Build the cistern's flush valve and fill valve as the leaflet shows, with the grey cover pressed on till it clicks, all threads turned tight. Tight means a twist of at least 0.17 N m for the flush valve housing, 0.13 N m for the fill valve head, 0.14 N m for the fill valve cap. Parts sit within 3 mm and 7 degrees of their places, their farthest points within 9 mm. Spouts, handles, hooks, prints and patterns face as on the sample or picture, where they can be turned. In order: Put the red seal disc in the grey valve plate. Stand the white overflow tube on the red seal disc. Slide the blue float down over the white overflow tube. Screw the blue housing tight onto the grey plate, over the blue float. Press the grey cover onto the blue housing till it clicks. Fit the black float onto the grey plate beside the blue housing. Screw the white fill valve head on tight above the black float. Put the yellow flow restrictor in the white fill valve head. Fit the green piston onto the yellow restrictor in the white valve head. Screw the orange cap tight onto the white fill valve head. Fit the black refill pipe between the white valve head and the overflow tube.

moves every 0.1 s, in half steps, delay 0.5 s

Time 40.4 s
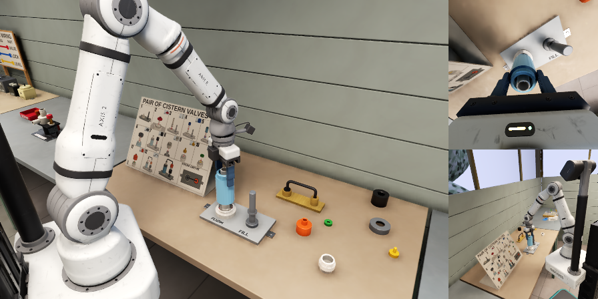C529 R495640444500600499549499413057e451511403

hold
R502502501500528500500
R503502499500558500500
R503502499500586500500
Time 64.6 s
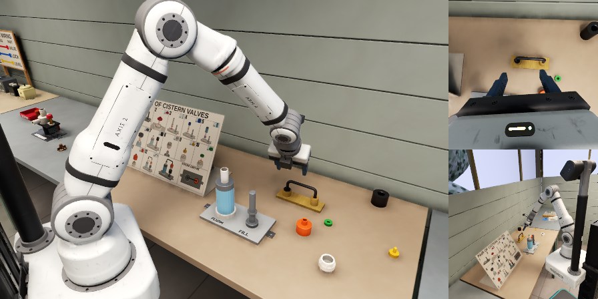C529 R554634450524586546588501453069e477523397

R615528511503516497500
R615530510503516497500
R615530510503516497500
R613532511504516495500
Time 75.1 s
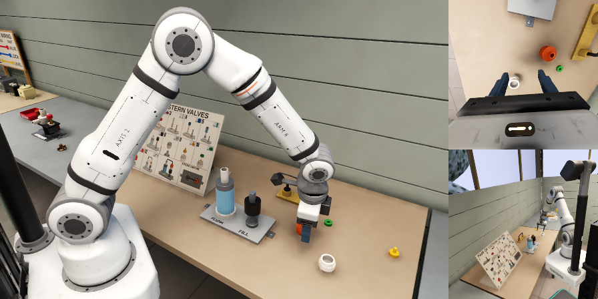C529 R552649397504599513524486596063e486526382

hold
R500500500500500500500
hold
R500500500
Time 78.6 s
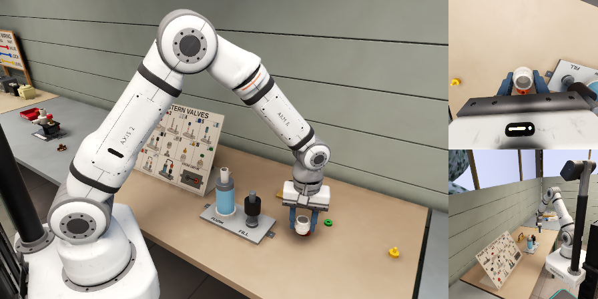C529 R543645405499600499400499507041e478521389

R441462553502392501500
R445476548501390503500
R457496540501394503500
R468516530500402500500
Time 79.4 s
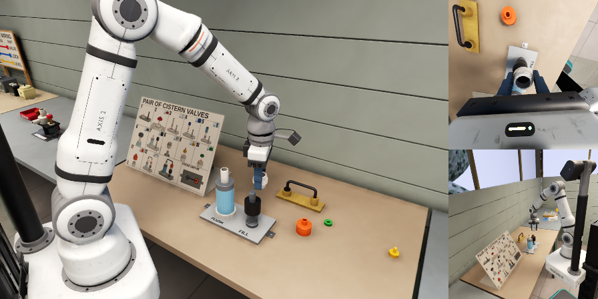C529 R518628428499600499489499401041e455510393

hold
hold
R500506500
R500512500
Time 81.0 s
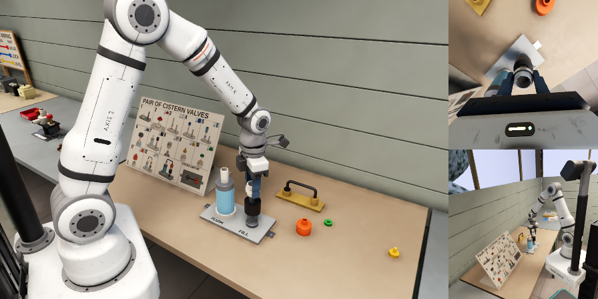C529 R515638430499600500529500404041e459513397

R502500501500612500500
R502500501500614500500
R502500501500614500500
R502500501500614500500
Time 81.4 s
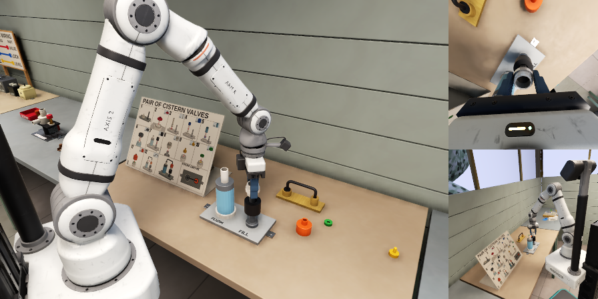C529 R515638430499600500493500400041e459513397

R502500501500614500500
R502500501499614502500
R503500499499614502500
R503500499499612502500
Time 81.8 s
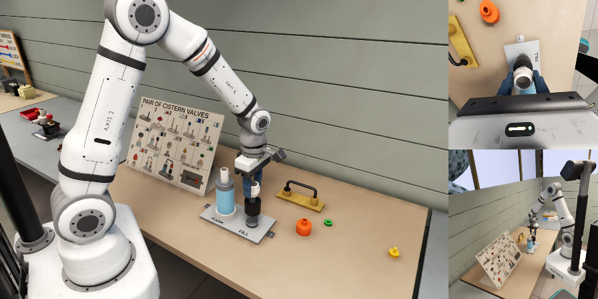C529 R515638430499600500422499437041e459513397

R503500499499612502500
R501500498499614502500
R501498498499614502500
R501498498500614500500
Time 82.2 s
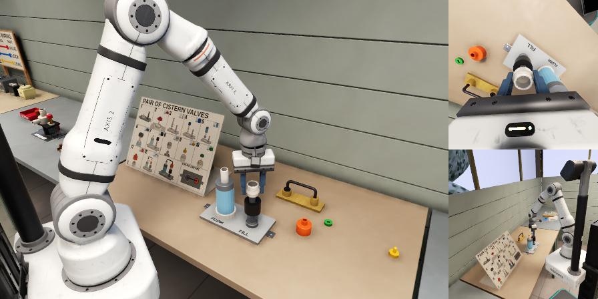C529 R515638430500600500401500514041e459513397

R501498498500612500500
R500498500500612500500
R500498500500614500500
R500498500500614500500
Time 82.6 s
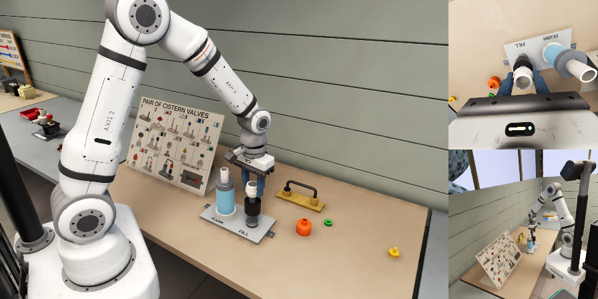C529 R516638430500600499443500582041e459513397

R500498500500614500500
R500498500500612500500
R500498500500612500500
R500498500500614500500
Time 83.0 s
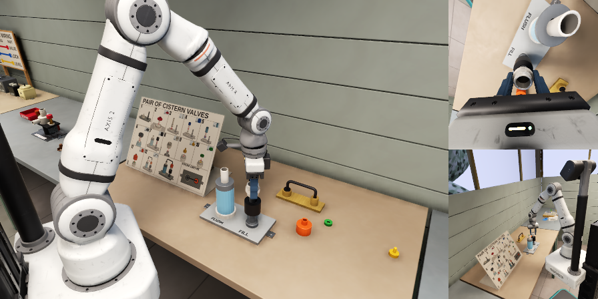C529 R516639430499600499521501598041e460513397

R500498500500614500500
R500498500500614500500
R500498500500614500500
R500498500500610500500
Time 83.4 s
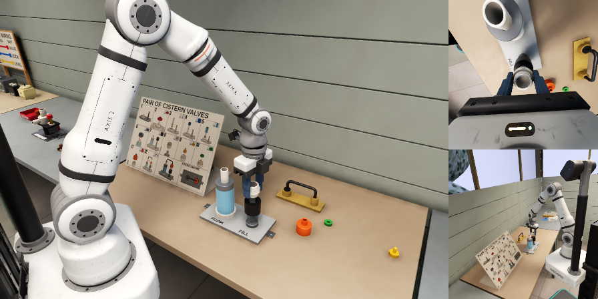C529 R516639430499600499586501551041e460513397

R500498500500590500500
R500498500500566500513
R502498501500536500500
hold
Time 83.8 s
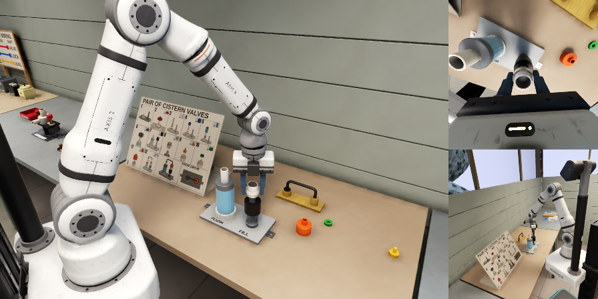C529 R515639430499600500596500472041e460513397

hold
R498500499
hold
hold
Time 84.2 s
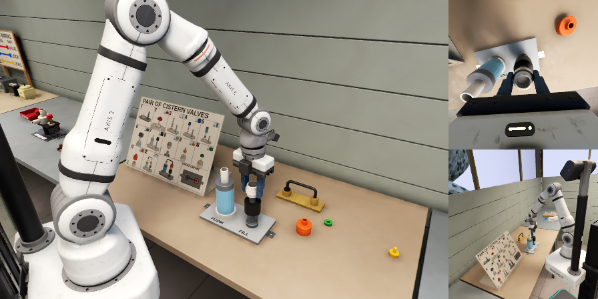C529 R515639430500600500571500429046e459513397

hold
R500500500500474500500
R500500500500446500500
R500500500500420500500
R500500500500402500500
R500500500500394500500
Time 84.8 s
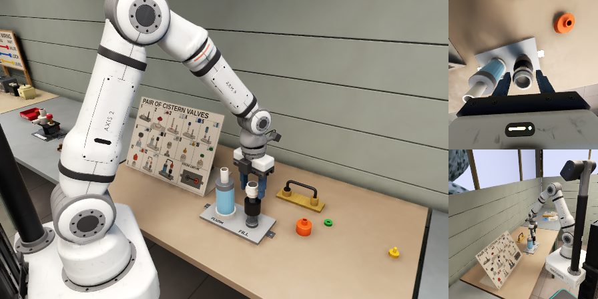C529 R515638430499600500570500429054e459513397

R500500500500394500500
R500500500500394500500
R500500500500392500500
R500500500500392500500
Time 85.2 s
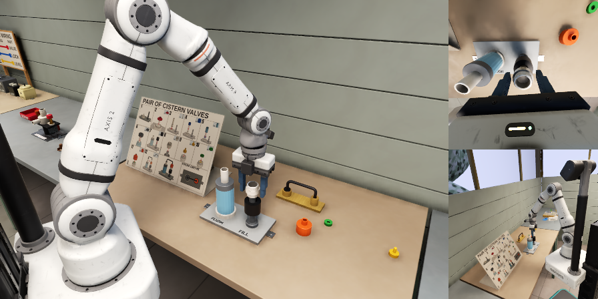C529 R515639430499600500594500465054e459513397

R500500500500392500500
R500500500500392500500
R500500500500394500500
R500500500499394502500
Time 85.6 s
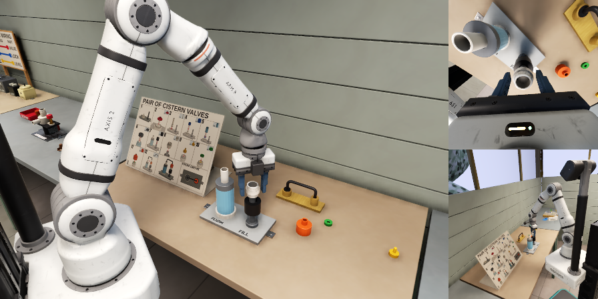C529 R515639430500600499591501540054e459513397

R500500500499392502500
R500500500500392500500
R500498500500392500500
R500498500500392500500
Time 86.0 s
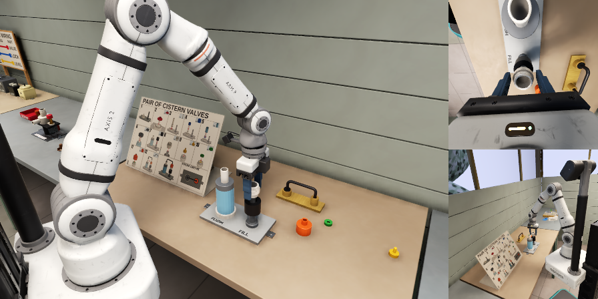C529 R515639430500600500536501593054e459513397

R500500500500396500500
R500500500500416500500
R500500500500438500483
R500500500500466500500
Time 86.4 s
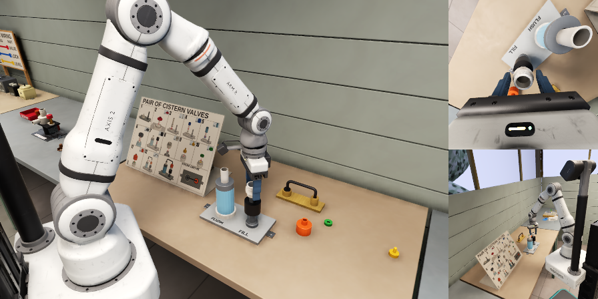C529 R515639430499600499460500592054e460513397

hold
hold
hold
R500500500500500500500
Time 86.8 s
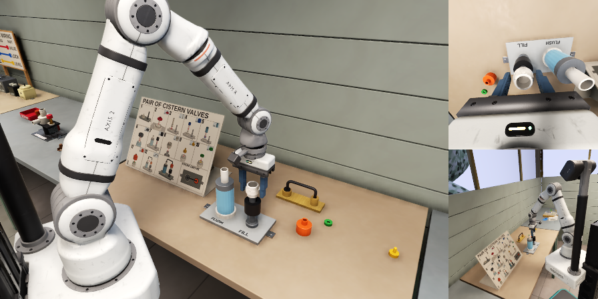C529 R516638430499600499412500547054e459513397

R500500500500504500500
R500500500500526500500
R500500500500552500500
R500500500500580500500
R500500500500598500500
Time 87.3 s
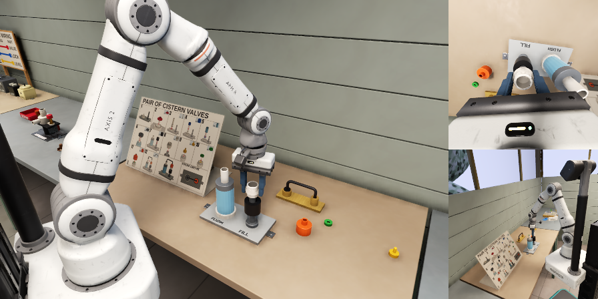C529 R515639430499600499408500538041e460513397

R500500500500604500500
R500500500500606500500
R500500500500608500500
R500500500500608500500
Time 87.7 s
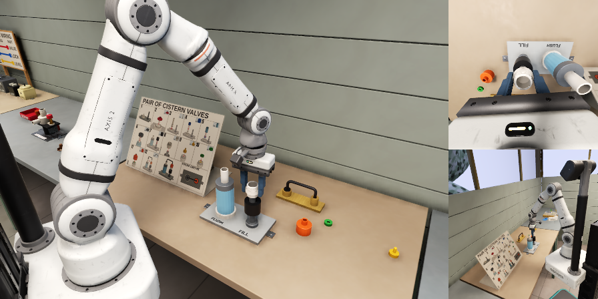C529 R515639430499600499420500560041e460513397

R500500500500608500500
R500500500500606500500
R500502500500606500500
R500502500500608500500
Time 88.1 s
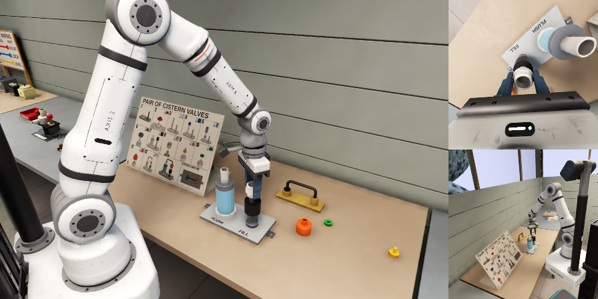C529 R515639430499600499484500599041e460513397

R500502500500608500500
R500502500500608500500
R500502500500608500500
R500502500499606502500
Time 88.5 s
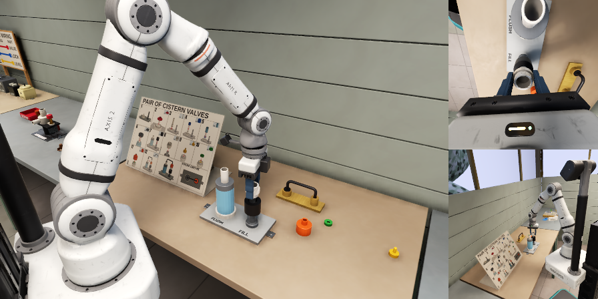C529 R515639430499600500558501582041e460513397

R500502500499606502500
R500502500499604502500
R500502500499586502500
R500502500499562502513
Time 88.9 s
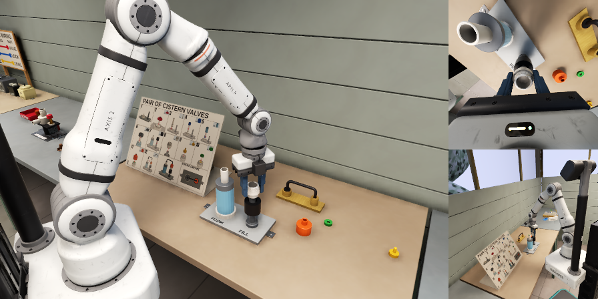C529 R515639430499600500599501517041e460513397

R500502500499534502500
hold
R502500501500502500500
hold
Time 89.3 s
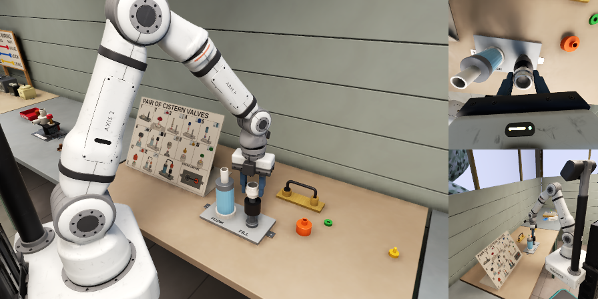C529 R515639430500600500584500445041e460513397

hold
hold
R500500500500474500500
R498500499500446500500
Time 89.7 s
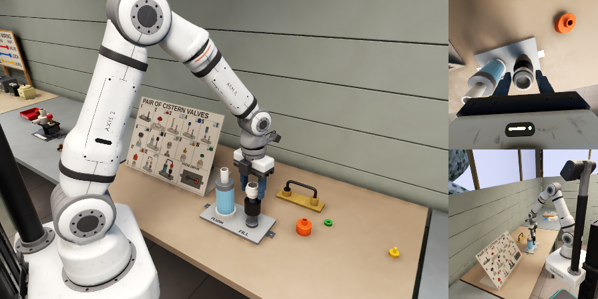C529 R516639430499600499570500429054e460513398

R500500500500420500500
R500500500500404500500
R500500500500396500500
R500500500500394500500
R500498500500394500500
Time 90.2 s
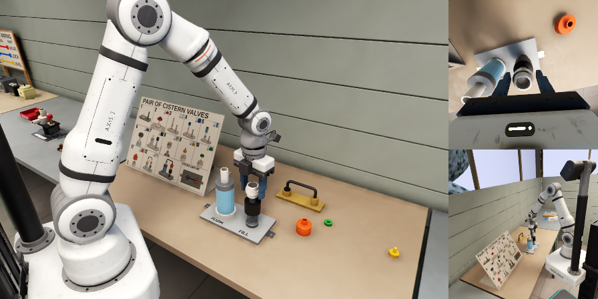C529 R516639430499600500578500438054e460513398

R500498500500394500500
R500500500500394500500
R500500500500394500500
R500500500499394502500
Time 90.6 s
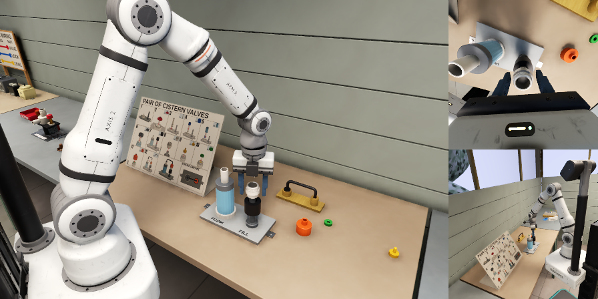C529 R516639430500600499600501502054e460513398

R500500500499394502500
R500500500502394501500
R500500500502392501500
R498498499500394500500
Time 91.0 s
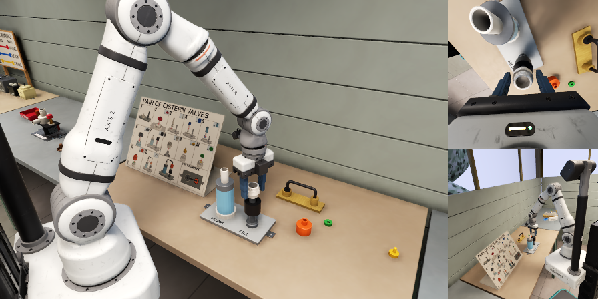C529 R516639430500600499570501571054e460513398

R500500500500394500500
R500500500500394500500
R500500500500394500500
R500498500500394500500
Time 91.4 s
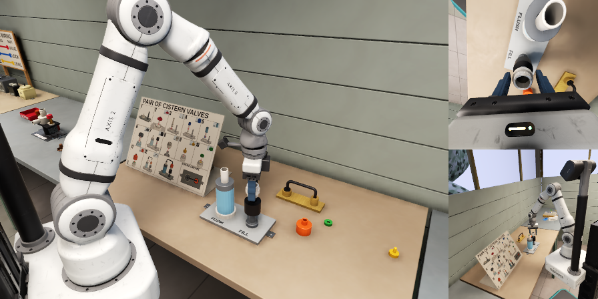C529 R516639430499600500501500600054e460513397

R500500500500396500500
R500500500500414500500
R500500500500438500481
R500500500500468500500
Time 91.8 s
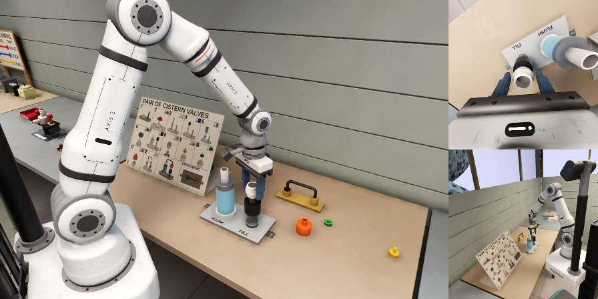C529 R516639430499600499431500572054e460513398

hold
R500500500500498500500
hold
hold
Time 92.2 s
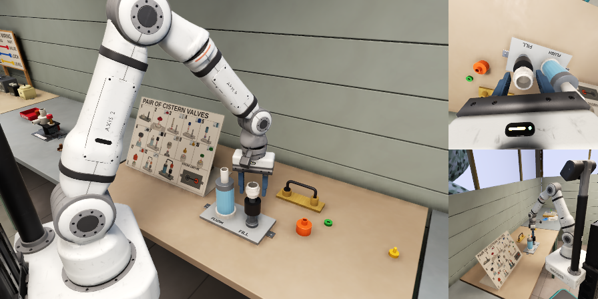C529 R516639430499600499401499513054e460513398

R500500500500506500500
R500500500500526500500
R500500500501552498500
R500500500500580500500
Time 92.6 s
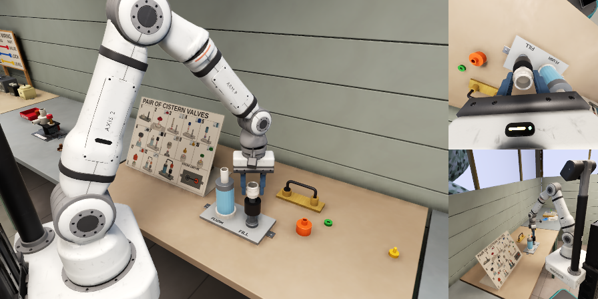C529 R515639430499600499400499504041e460513398

R500500500500598500500
R500500500500606500500
R500500500500606500500
R500500500498606499500
